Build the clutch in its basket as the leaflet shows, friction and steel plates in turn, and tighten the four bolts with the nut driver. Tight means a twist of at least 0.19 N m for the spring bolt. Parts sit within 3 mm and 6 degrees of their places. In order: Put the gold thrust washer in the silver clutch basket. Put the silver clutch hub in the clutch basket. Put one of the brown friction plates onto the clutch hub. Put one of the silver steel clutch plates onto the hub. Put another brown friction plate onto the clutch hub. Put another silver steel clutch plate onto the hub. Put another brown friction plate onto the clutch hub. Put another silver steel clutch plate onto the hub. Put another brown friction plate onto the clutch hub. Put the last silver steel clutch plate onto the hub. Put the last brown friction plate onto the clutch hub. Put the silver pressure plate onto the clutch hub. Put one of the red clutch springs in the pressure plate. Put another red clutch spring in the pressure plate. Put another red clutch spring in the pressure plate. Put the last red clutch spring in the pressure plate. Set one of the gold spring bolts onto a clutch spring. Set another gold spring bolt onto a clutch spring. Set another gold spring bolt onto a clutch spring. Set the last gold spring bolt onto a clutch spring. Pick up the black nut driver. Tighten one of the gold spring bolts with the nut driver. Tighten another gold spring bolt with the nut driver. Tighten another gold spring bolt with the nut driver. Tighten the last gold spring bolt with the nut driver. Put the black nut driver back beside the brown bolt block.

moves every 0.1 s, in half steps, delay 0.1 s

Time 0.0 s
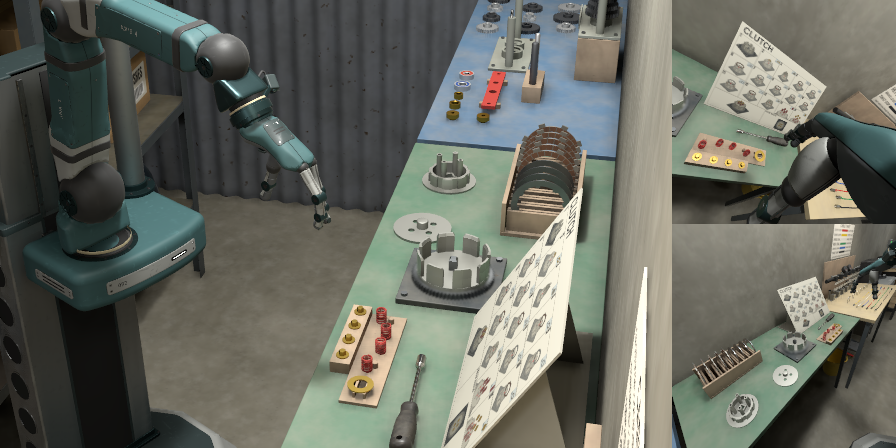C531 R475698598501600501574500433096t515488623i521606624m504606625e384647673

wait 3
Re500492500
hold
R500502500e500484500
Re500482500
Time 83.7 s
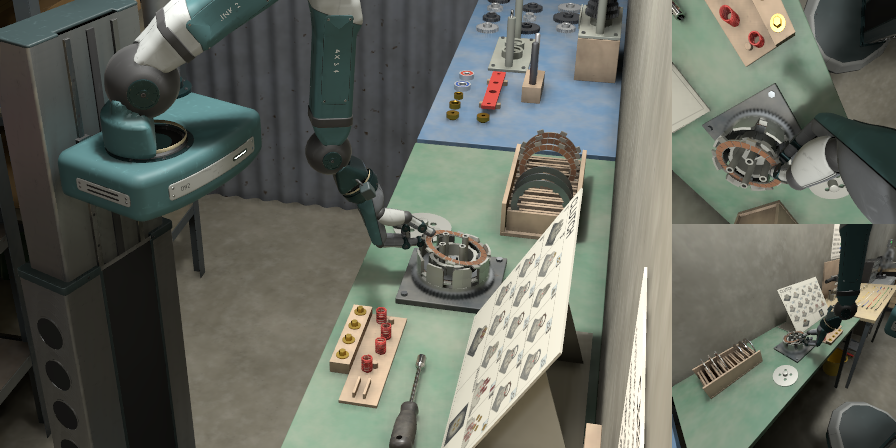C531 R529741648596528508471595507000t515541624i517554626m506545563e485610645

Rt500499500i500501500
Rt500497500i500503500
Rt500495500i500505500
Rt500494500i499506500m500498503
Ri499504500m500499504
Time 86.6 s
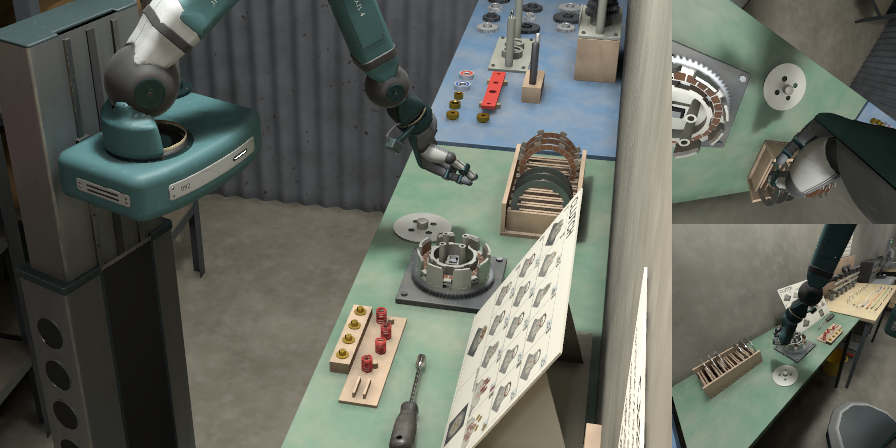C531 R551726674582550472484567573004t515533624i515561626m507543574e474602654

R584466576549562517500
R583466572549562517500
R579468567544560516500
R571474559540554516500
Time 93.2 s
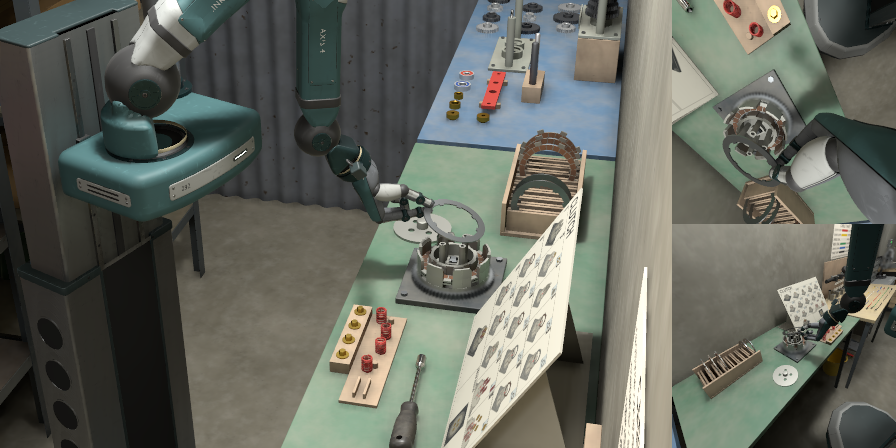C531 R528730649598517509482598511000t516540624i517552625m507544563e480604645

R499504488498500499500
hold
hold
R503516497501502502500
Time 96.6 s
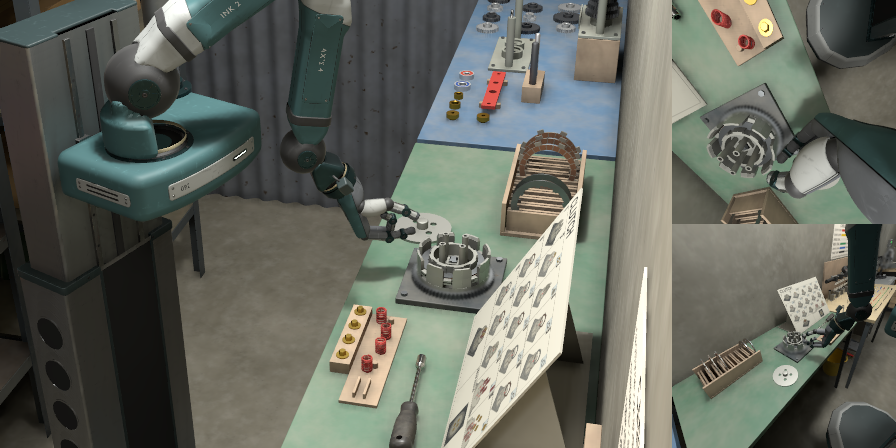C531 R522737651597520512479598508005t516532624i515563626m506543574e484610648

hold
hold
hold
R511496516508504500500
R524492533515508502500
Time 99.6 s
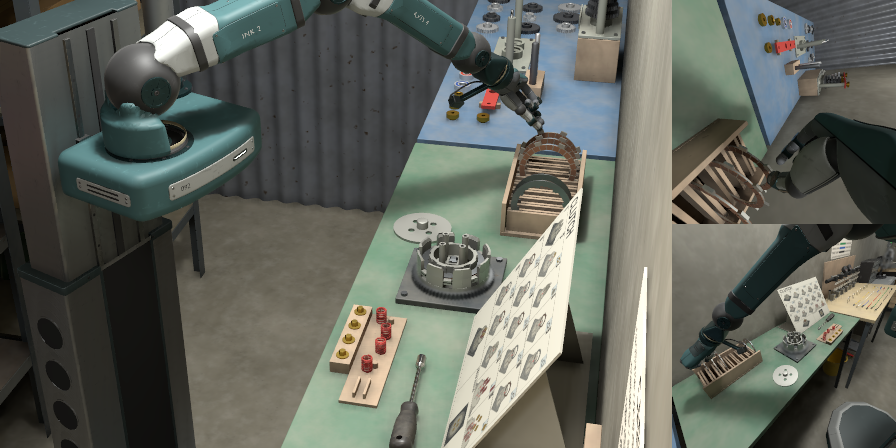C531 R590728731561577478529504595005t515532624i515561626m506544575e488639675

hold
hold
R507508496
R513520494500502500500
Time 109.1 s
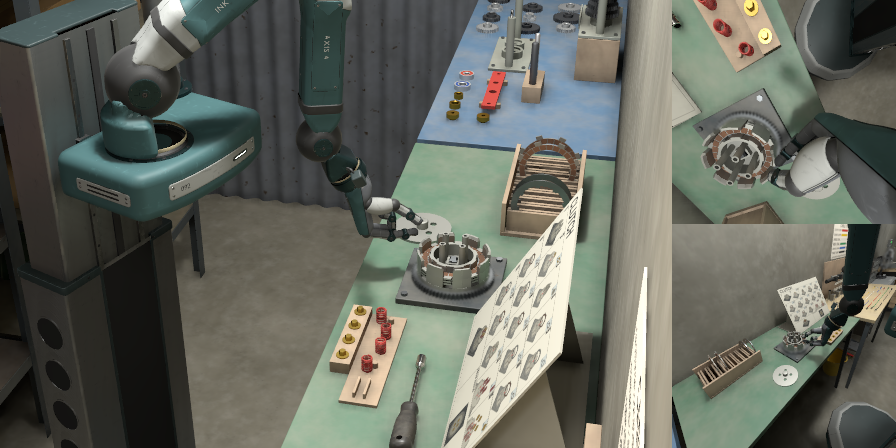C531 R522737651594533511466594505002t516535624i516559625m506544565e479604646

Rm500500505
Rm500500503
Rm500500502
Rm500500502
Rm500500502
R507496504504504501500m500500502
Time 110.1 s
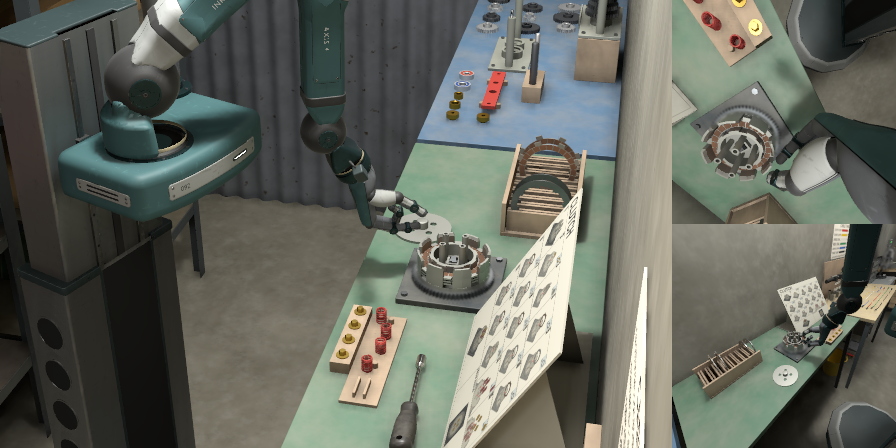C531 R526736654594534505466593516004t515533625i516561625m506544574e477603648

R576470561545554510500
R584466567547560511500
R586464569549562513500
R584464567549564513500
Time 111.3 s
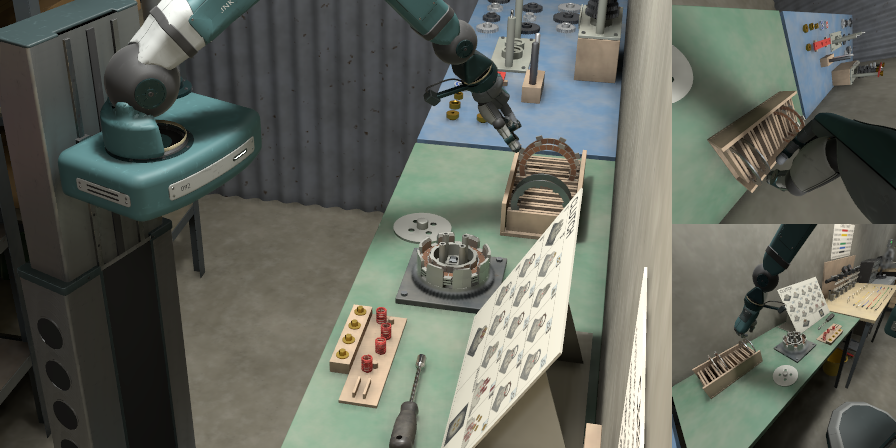C531 R573718688545579459532528591004t515533625i516561625m506544574e480610658

R537538506509514502500
R530548497504506499500
R523544493502504499500
R513530496
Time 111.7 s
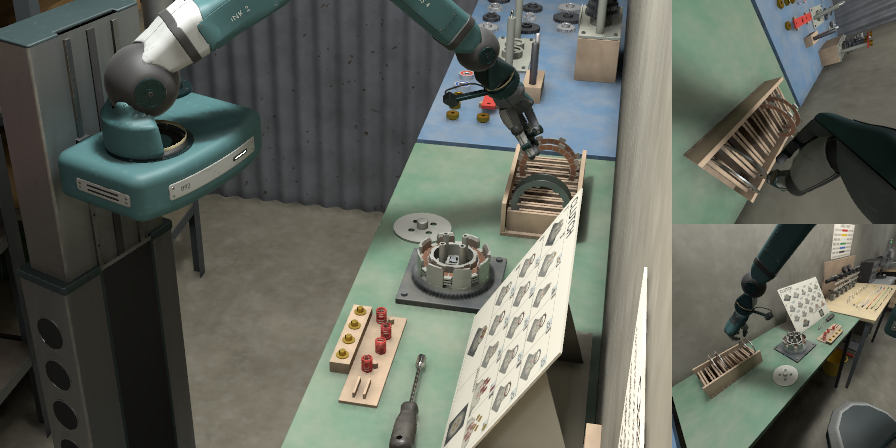C531 R582726691537584461543521587004t515533625i516561625m506544574e488621659

hold
hold
hold
R505512495499500498500
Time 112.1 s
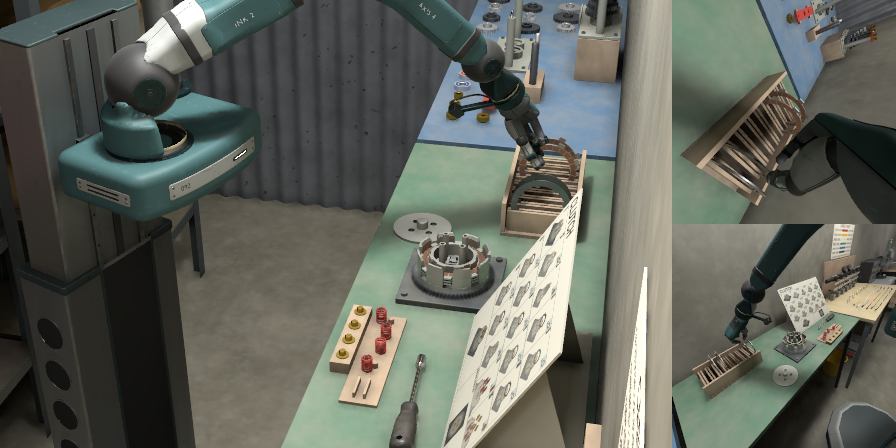C531 R583728690537584461544521587004t515533625i516561625m506544574e489623660

R511524488
R513528488499502498500
R512524492
hold
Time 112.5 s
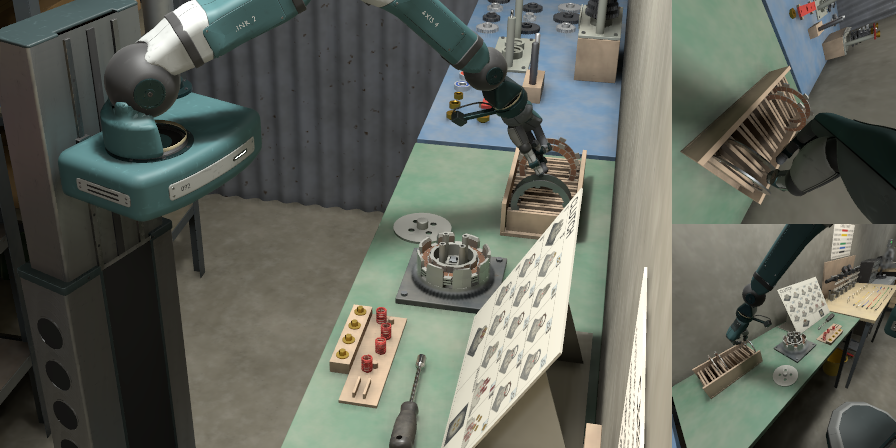C531 R585732689538584460545521587004t515533625i516561625m506544574e490626659

R502504499
hold
hold
R500500500t500506500i500495500
hold
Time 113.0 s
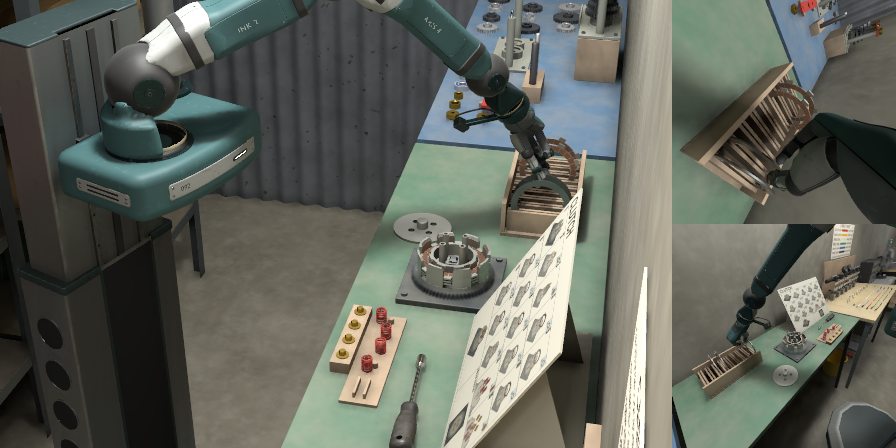C531 R586734688538584460545521587004t515533625i516561626m506544574e491627659

Rt499506500i500495500
Rt500506500i501494500
Ri501495500
Rt500504499i500497499
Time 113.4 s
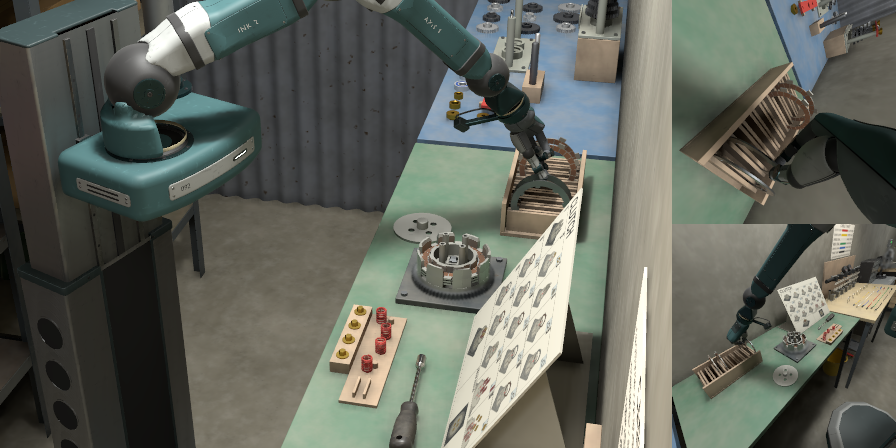C531 R586734689538584460545521587000t515540625i516555626m506544574e491628659

R500498500t501508497i501493497m500500498
R500494500t501513495i502488495m500500497
R500488500t501514494i502487494m500500497
R499476498t501514495i502486495m500500497
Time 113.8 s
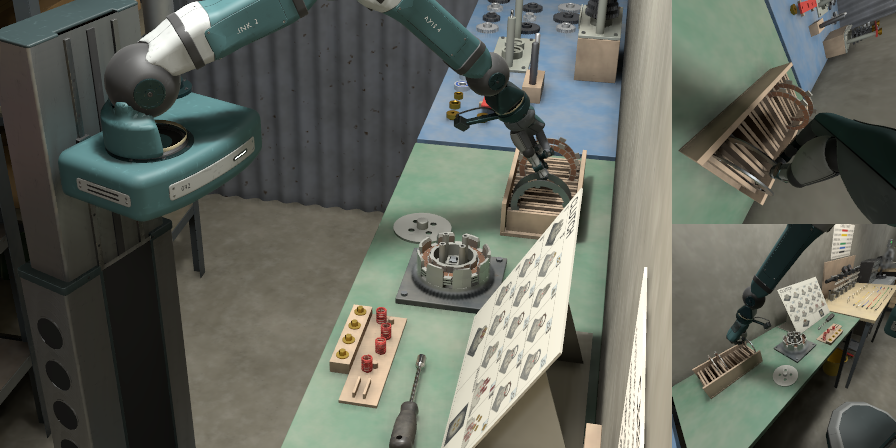C531 R586733689538584460545521587000t515542624i516554626m506544572e491627659

R499460498m500500497
R498440499m500500497
R492428502m500500497
R473424506500498500500
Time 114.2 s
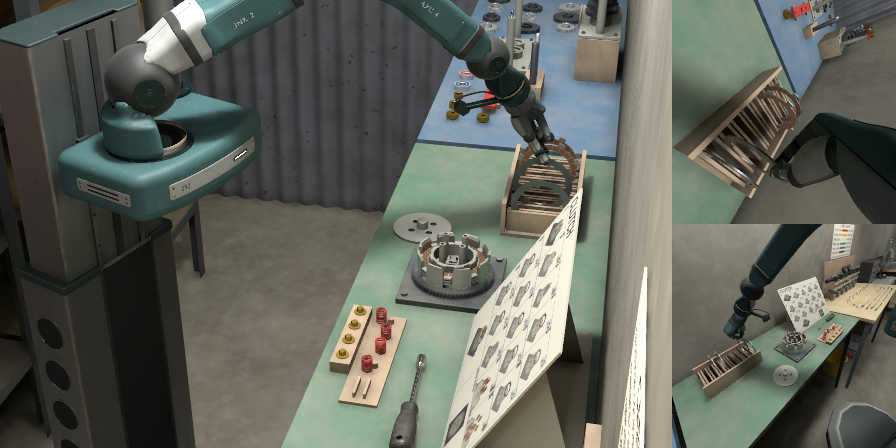C531 R586724689538584461545521587000t515542624i516554626m506544568e489622659

R453428511500496500500m500500497
R434438517499494502500
R424450520499492502500m500500497
R427462513496486499500
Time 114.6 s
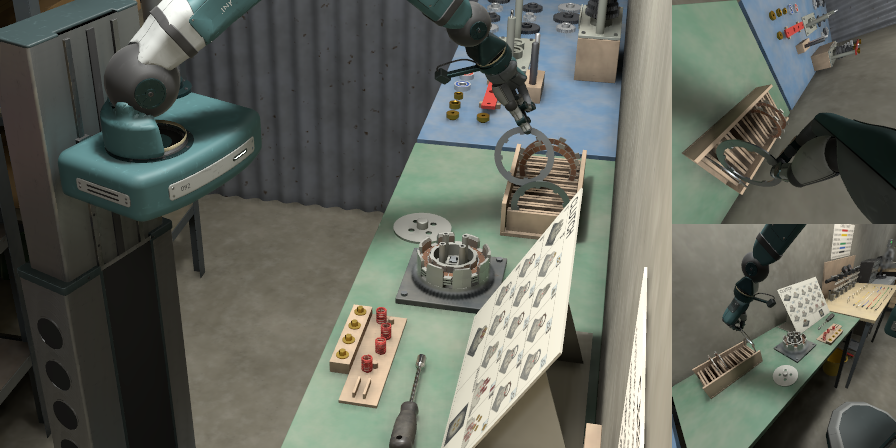C531 R575710692539584462542521589000t515542624i516554626m506544565e480609658

R432476503489480497500
R443496489481470493500m500501499
R452514476472460489500
R451526466465450485500
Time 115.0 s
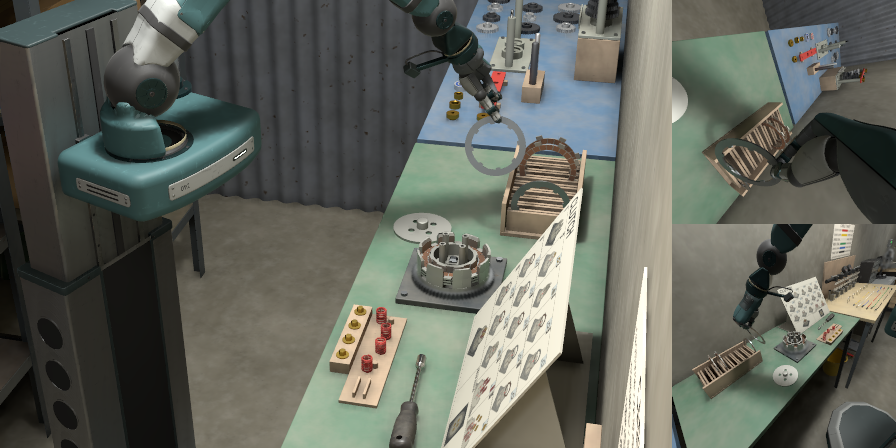C531 R561707690552576462523531592000t515542624i516554626m506545563e469598656

R446530457458442483500
R440532451455438482500
R440532449453438482500
R441534446453438482500
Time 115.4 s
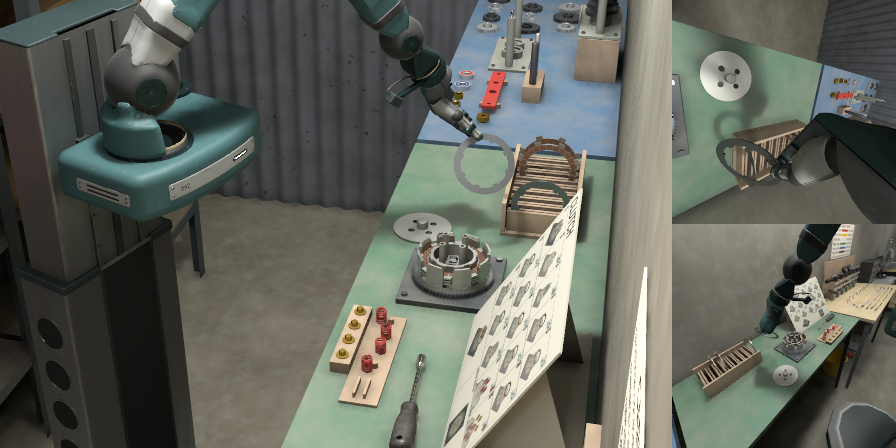C531 R550713681577556469491557581000t515542624i516554626m506545563e466594654

R442534444451438481500
R442534444451438481500
R441534440451440481500
R444540427450446479500
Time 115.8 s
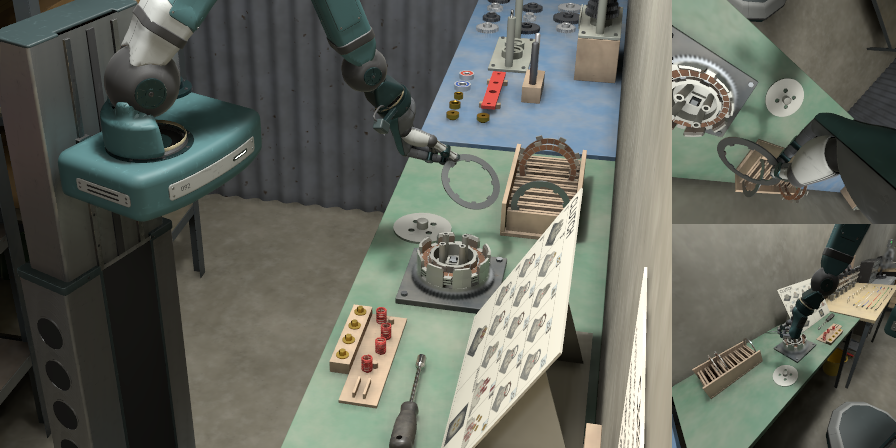C531 R540718672592538489473581553000t515542624i516554626m506545563e465594652

R446548414452452476500
R458550410460468478500
R469544415472484481500
R483534432481494485500
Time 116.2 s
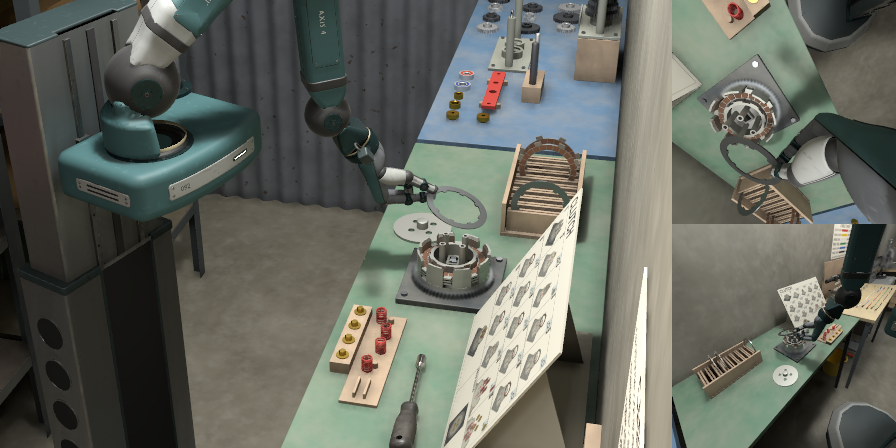C531 R530727656597522508476596518000t515542624i516554626m506545563e473598648

R488524451487496489500
R494512473
hold
hold
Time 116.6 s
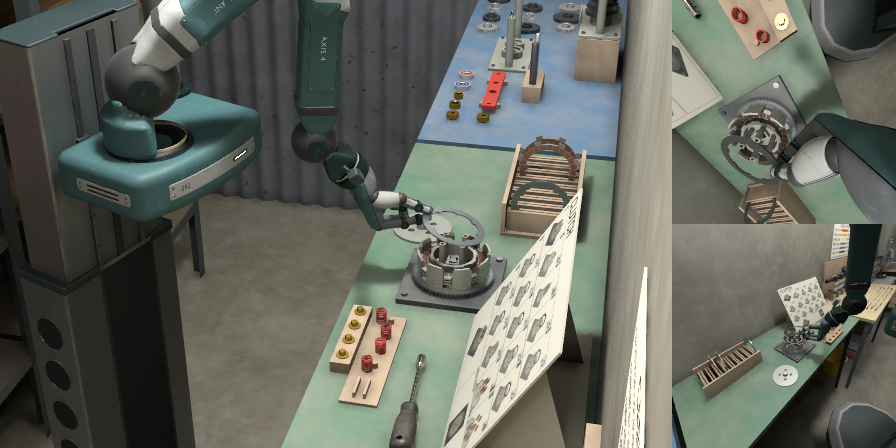C531 R528731648598517509482598509000t515542624i516554626m506545563e480605645

hold
hold
R499500498499500498500
R502502499500500500500
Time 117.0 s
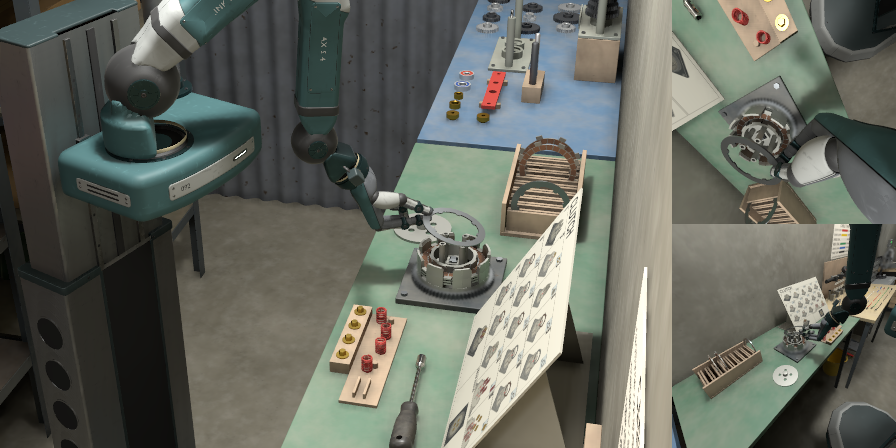C531 R528731648598516509483598509000t515542624i516554626m506545563e481605644

R504512499498500509500t502512495
R508522500498500515500
R508528500498500515500
R504526501499500511500
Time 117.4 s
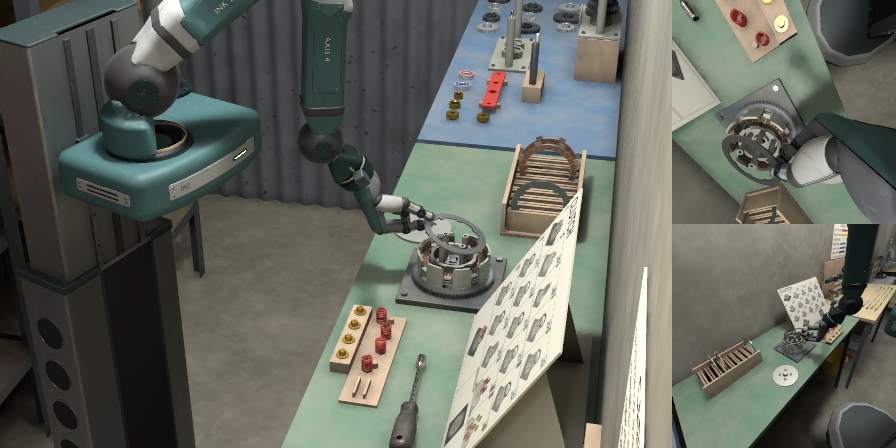C531 R529734648597523508476597508000t516542624i516554626m506545563e481605644

R502522499
R500520500
R499518498
R499514498
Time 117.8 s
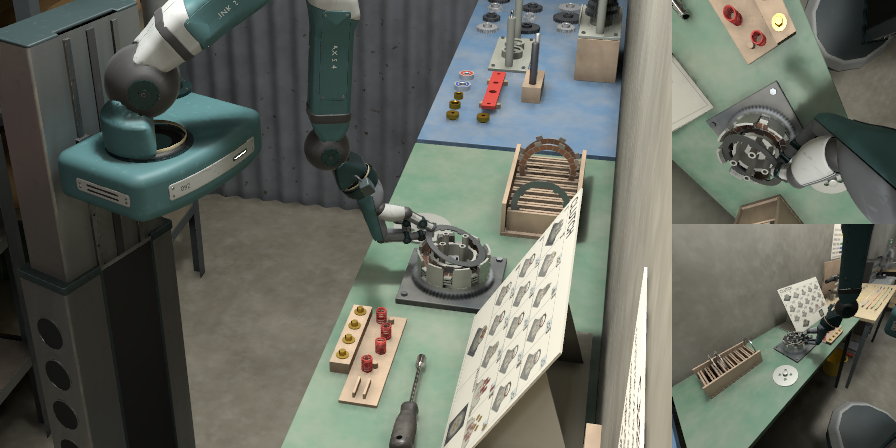C531 R530740648596526508473596508000t516542624i516554626m506545563e484610645

R498508499
R496502501
hold
hold
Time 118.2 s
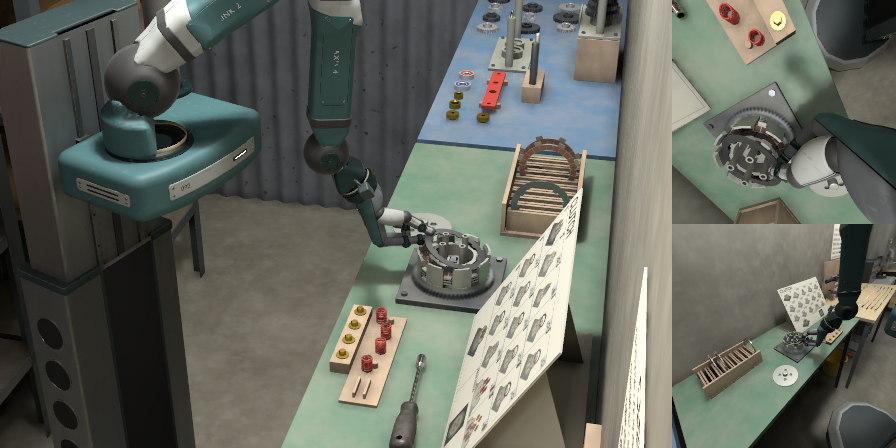C531 R529741648596526508473596508000t516542624i516554626m506545563e485611645

hold
Rt500506498i501493497
Rt500499500i500499500
Rt500498500i500502500
Rt500496500i499504500
Rt500493500i499507499m500500502
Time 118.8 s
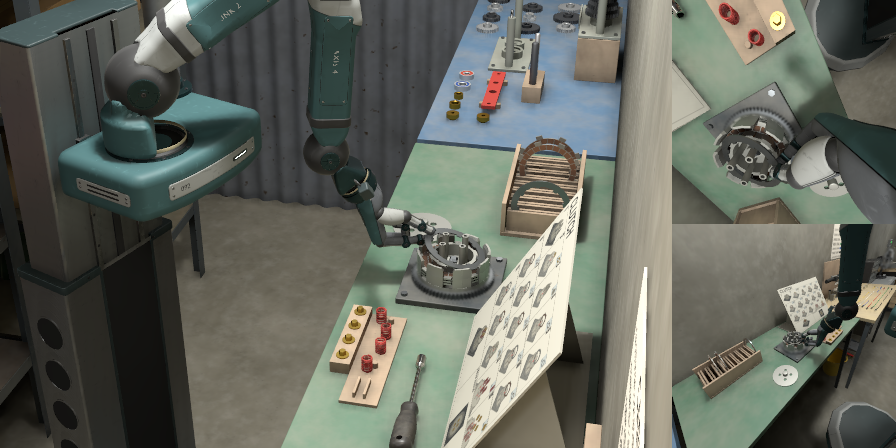C531 R529741648596526508473596508000t515540624i516555626m506545563e485611645

Rt500493500m500500504
Rm500499504
R500502500t500498500m500499507
R493502504i499505501
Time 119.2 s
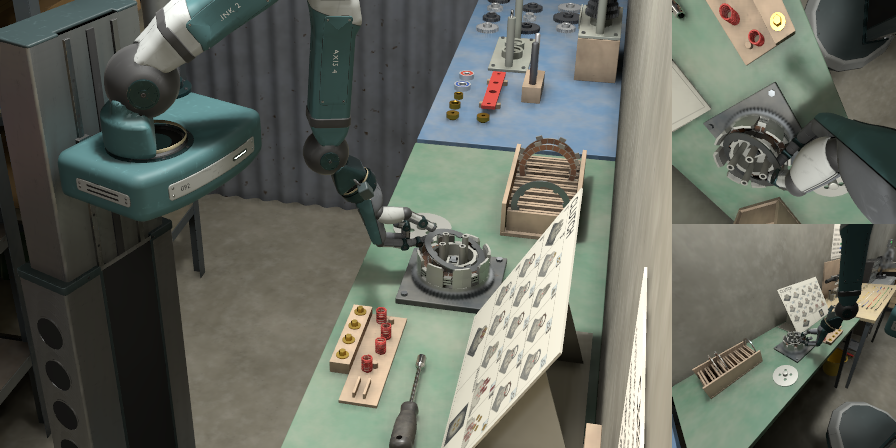C531 R529741648596526508473596508003t515533624i516558624m507544567e485611645

R479498512500496500500m500500505
R471492517500494500500i499505501
R471488515500494500500m500500502
R480482510i500499500
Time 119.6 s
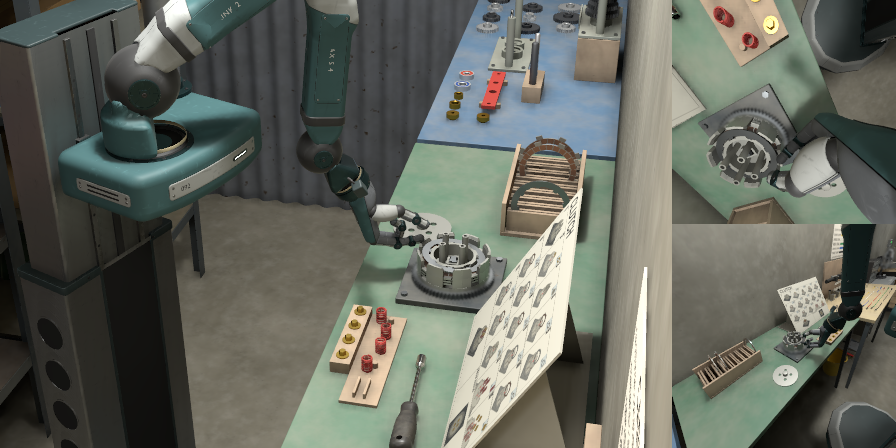C531 R525740650596527510473596507005t515533624i515562625m507544573e484610647

R488478508i500498500
R495480504
hold
hold
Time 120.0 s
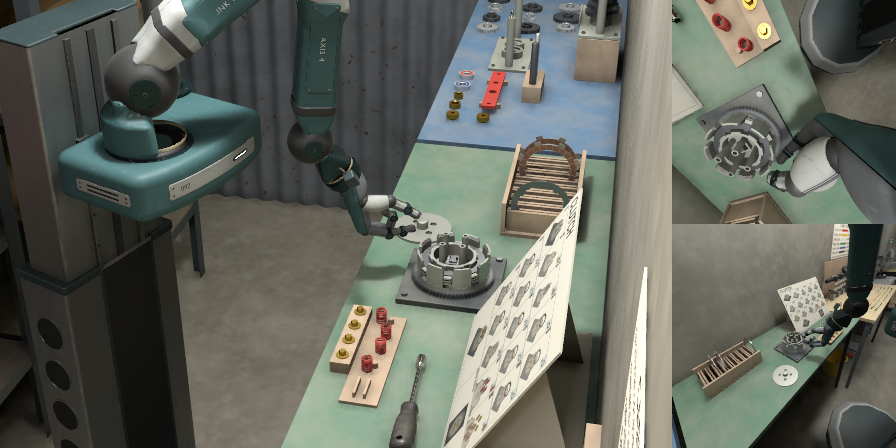C531 R522736652596527512473596507005t515533624i515562625m507544574e481606647

hold
hold
R511496518506504500500
R527492536516510499500
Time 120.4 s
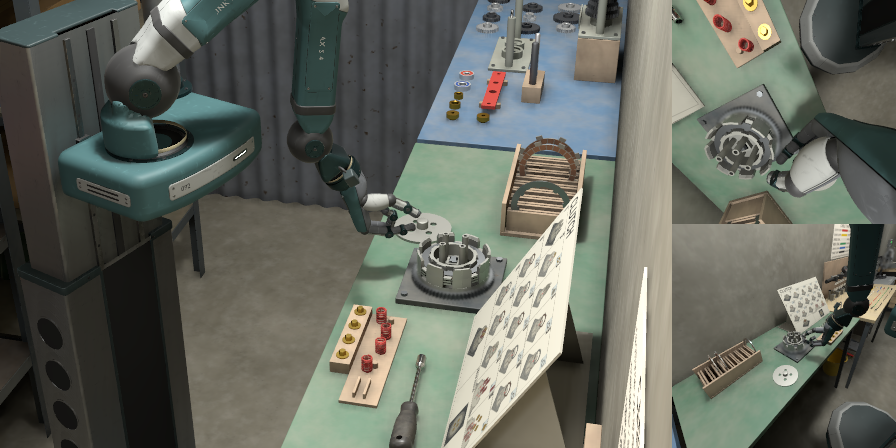C531 R522736652596526512473596507005t515533624i515561625m507544574e480606647

R544486558527520501500
R557482577537526504500
R571476596546534508500
R581472610552540508500
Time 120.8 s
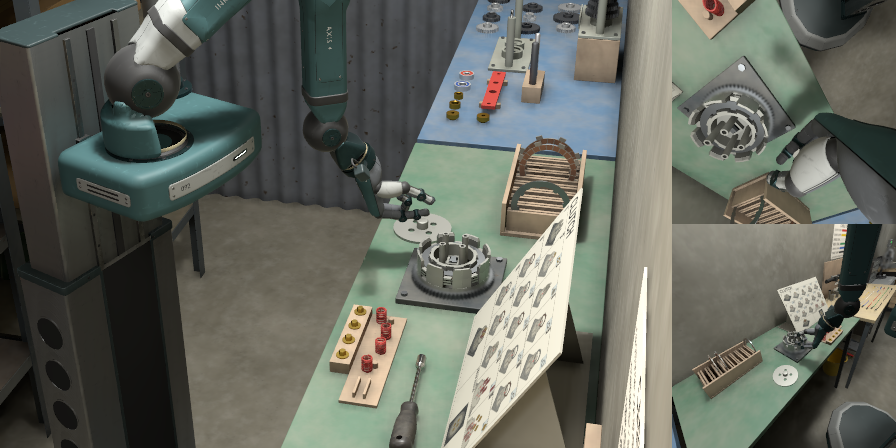C531 R531734662596526504474592527004t515533624i515561625m507544574e478604652

R583470616555542511500
R584470617556544513500
R584468619556546515500
R584468617557546517500
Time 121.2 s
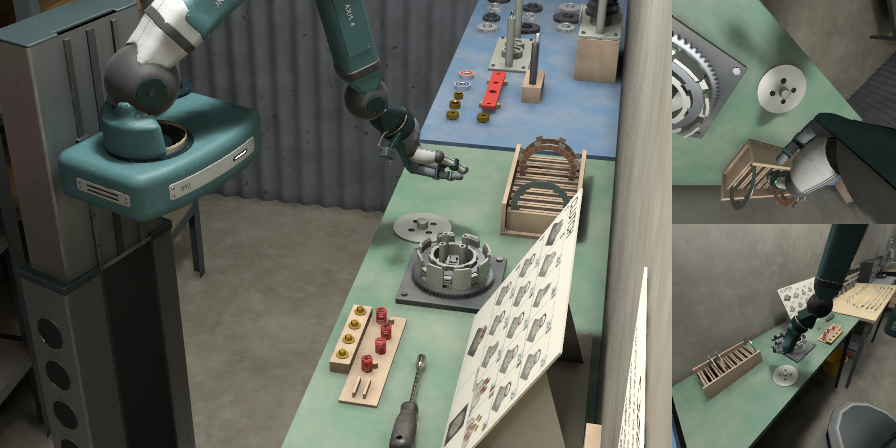C531 R548728684592536487482572567004t515533624i515561625m507544574e475605660

R584468617557548519500
R585468615557548519500
R581470610557546519500
R577474603556544519500
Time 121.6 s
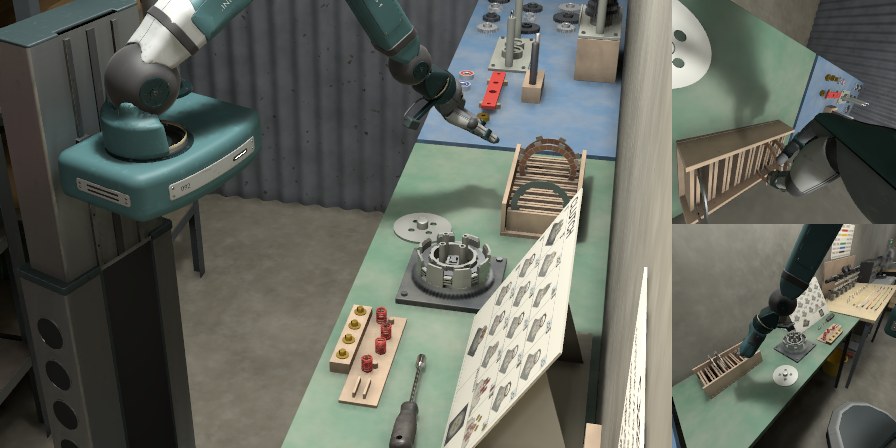C531 R565722707579556476502537593004t515533624i515561625m507544574e477611666

R566482585546536516500
R557496561534528511500
R550520529521518507500
R546540508509510502500
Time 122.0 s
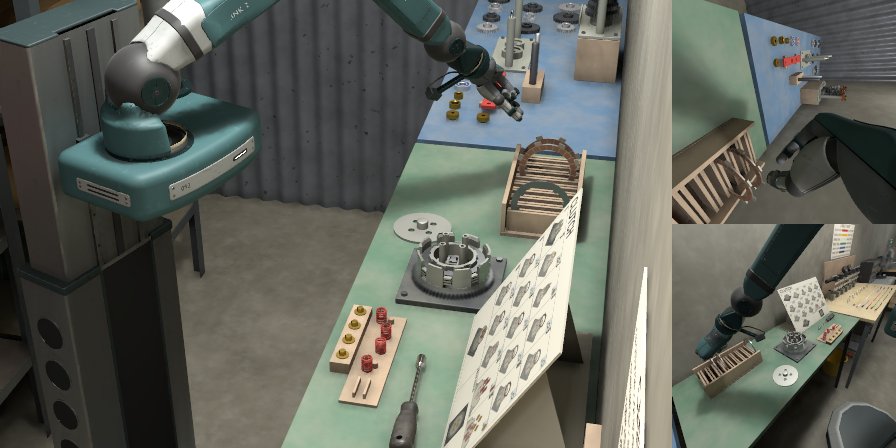C531 R579719725564574477525508596004t515533624i515561625m507544574e482621672

R538544495502506499500
R529536492
R515520496
hold
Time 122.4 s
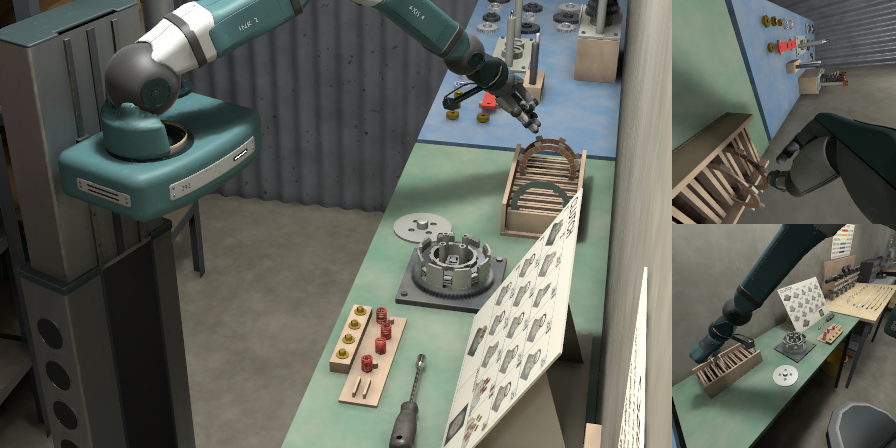C531 R588728725561576477530505595004t515533624i515561625m507544574e487633673

hold
R499500498
hold
hold
R507512496500502500500
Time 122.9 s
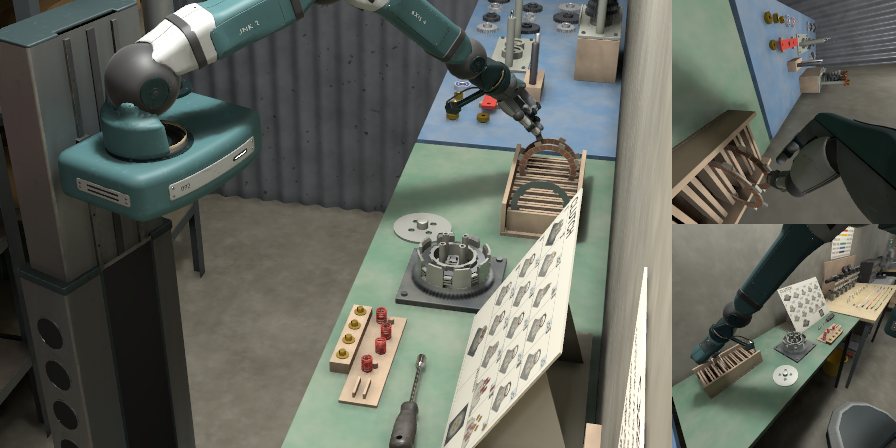C531 R588728725562575477530504595004t515533624i515561625m507544574e488634673

R515522494
R519524493500502500500
R515520494500502500500
R509512495
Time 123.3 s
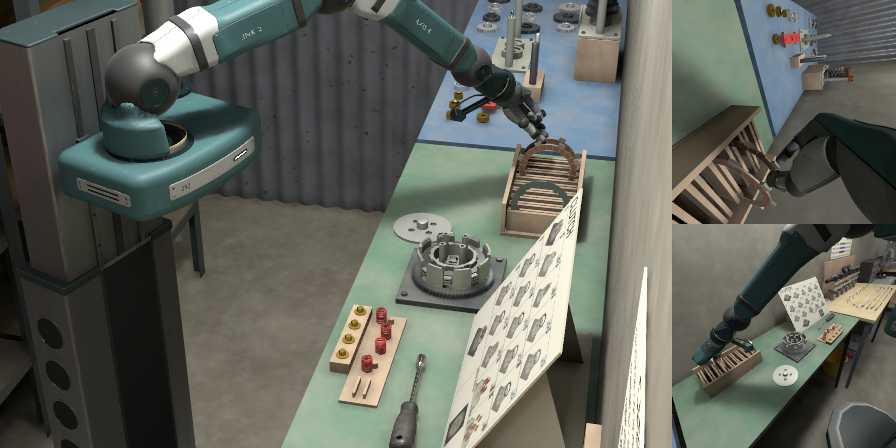C531 R591732724561575476532505595004t515533624i515561625m507544574e489638673

hold
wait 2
Rt500505500i501495500
hold
Ri501495500
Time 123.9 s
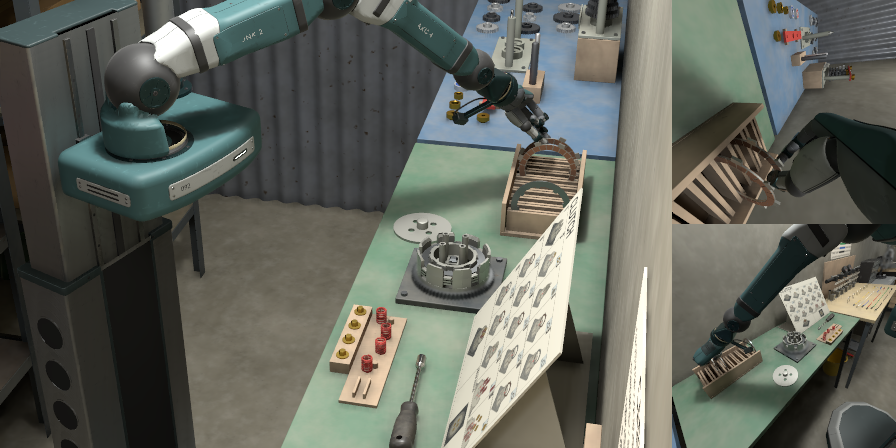C531 R592733723561575476532504595003t515534624i516560626m507544574e490640673

Rt500504500i501495500
Rt499504500i500495500
Rt499504500i500495500
Rt500502499i500497499
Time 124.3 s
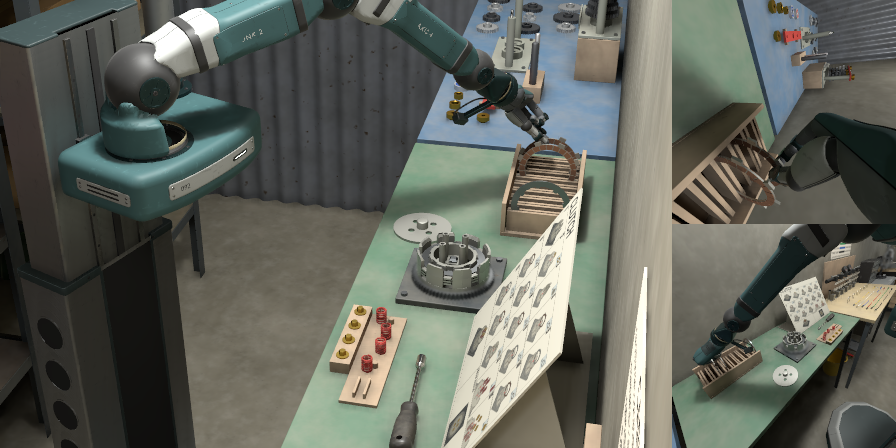C531 R592733723561575476532504595000t515539625i517555626m507544574e490640673

Rt501506498i501493497m500500499
R500496500t502510496i502491496m500500497
R500492500t502513495
R500482500i501494497m500500497
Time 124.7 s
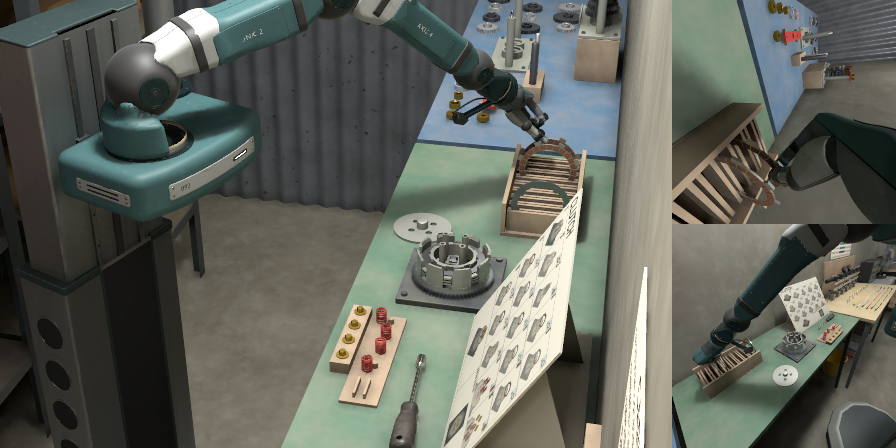C531 R592733723561575476532504595000t515537625i517551625m507544573e490640673

R499466498t501512496m500500497
R498448499i501494497m500500497
R496432501
R483426505500498500500i501495497m500500497
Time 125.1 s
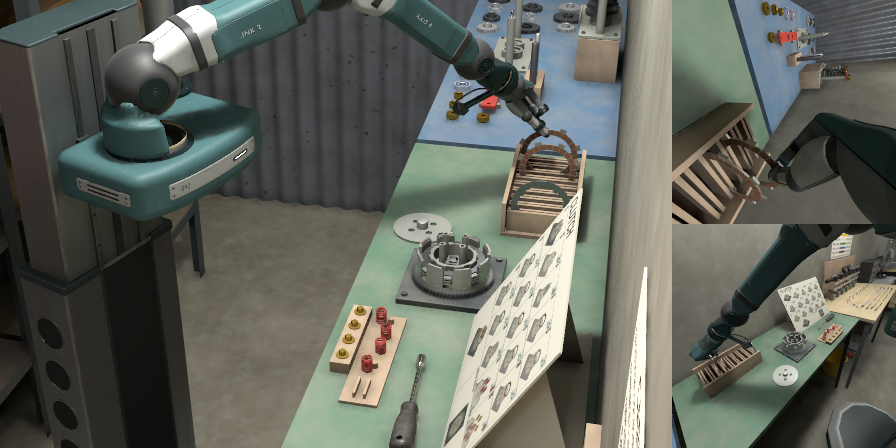C531 R592726723561575476532504595000t515537625i517550625m507544569e489635672

R463426509500496500500
R442434515500494500500
R428442518501492502500i501495497m500500497
R423456514496490501500
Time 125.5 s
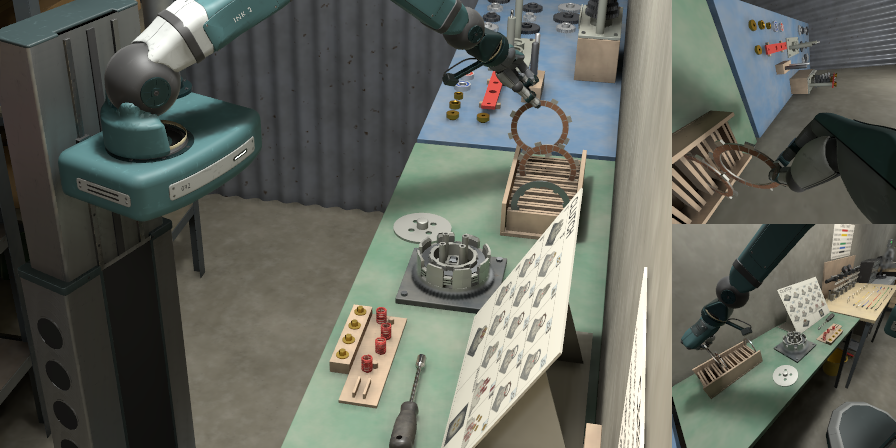C531 R585712725562575478529504596000t515538625i517550625m507544566e482621671

R430470501491486498500
R436488481481480493500t502512496i501495497m500501499
R444508451470474490500
R443524425458466485500
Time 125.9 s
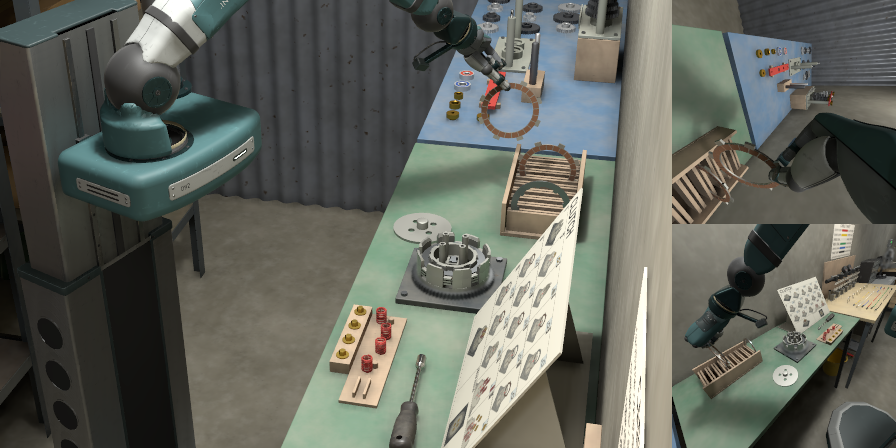C531 R570705725567572479520510598000t515538625i517550625m507544563e473608669

R438532406447458482500
R432536393443454481500
R430538385441452482500
R429538383439450482500
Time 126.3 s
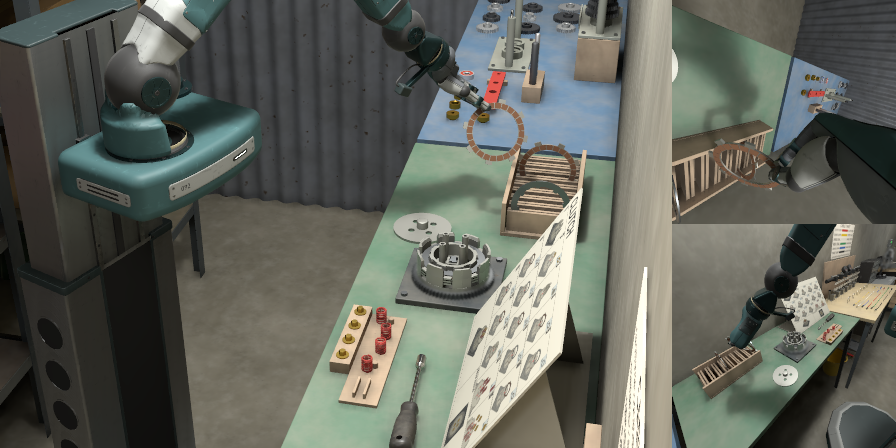C531 R556711705583552480493547588000t515538624i517550625m507545563e468599662

R431538382441450484500
R432536380442452485500
R432536378442454487500
R436540377445458489500
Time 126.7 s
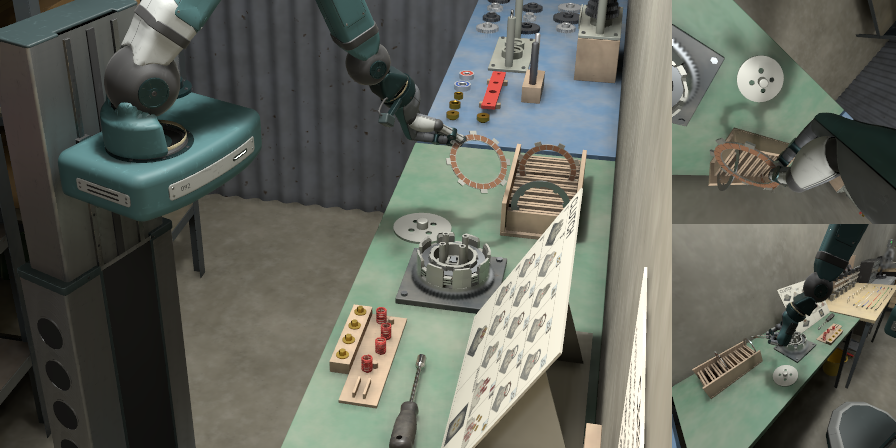C531 R543717685593536491476576560000t515538624i517550625m507545563e466596657

R442542377451464487500
R454546384458472485500
R466548395468482482500
R478542415477492484500
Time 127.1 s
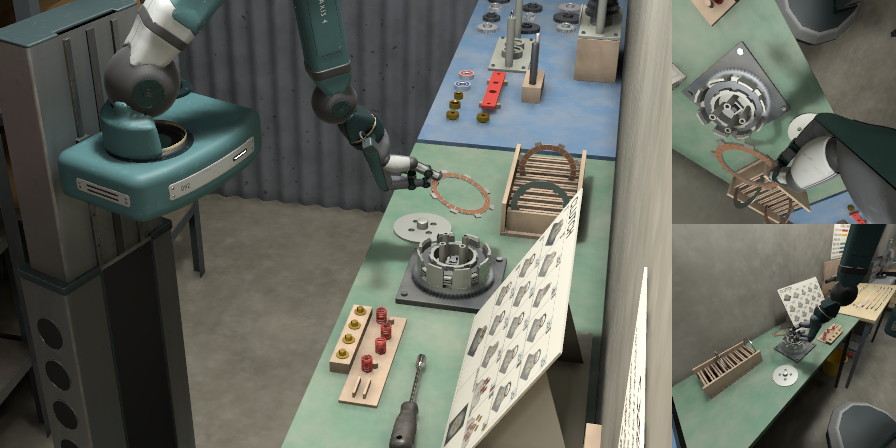C531 R531725662596525507474594523000t515538624i517550625m507545563e471597649

R484530438484496486500
R490518459
R496508478495500497500
hold
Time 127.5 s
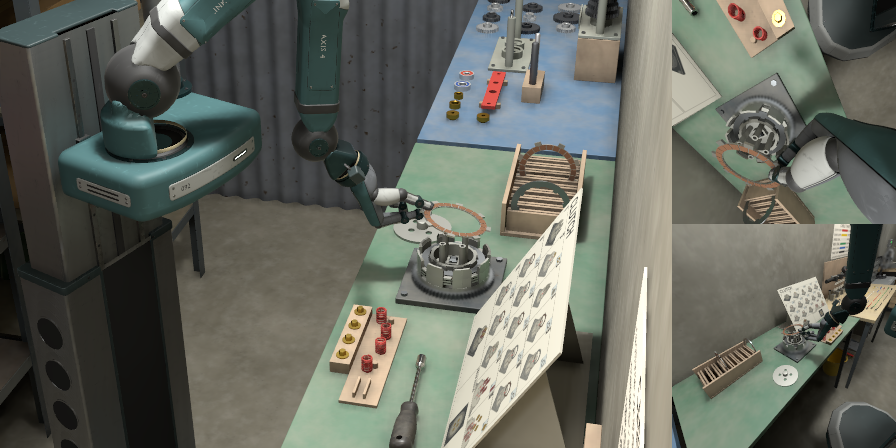C531 R528731649598517509482598510000t515538625i517550625m507545563e480605645

Rt503512496i500496498
hold
hold
hold
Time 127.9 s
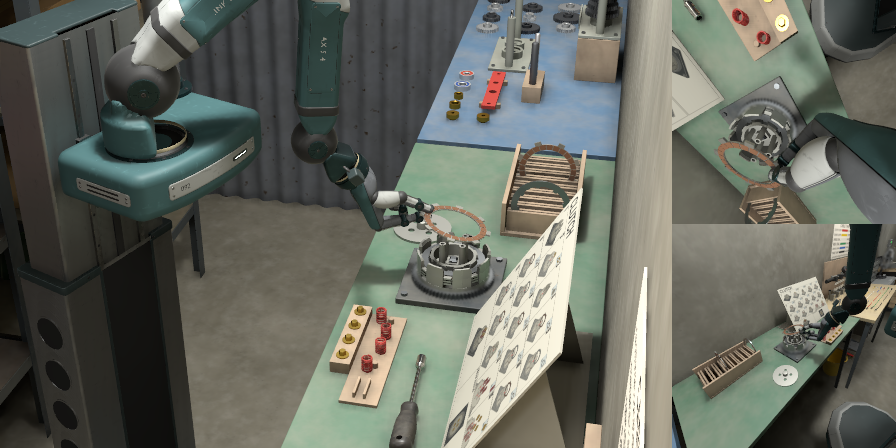C531 R528731648598517509482598509000t516537625i517550625m507545563e480605644

R501516498500502506500
R503530495498502513500
R505534495498502513500
R503530497498500509500
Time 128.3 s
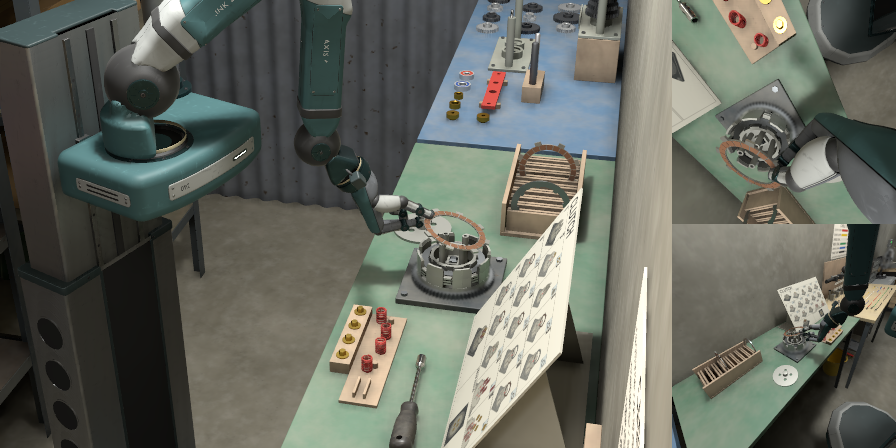C531 R528734648597521508478597509000t516537625i517550625m507545563e482606644

R500526500499500504500
R500522500
R501518502
R503514503
